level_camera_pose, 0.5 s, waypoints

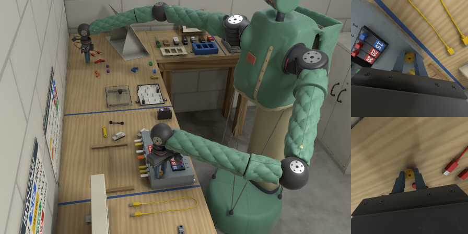R -534 1113 2078, -1 100 0, 5 0 100, 24. L -12 1060 1016, 0 100 0, -74 0 -67, 25. Base. Camera 1137, 3 60 80, 100 -5 0
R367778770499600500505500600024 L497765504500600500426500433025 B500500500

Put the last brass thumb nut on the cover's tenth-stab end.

R370756763477597508468484593014 L497765504500600500426500433016
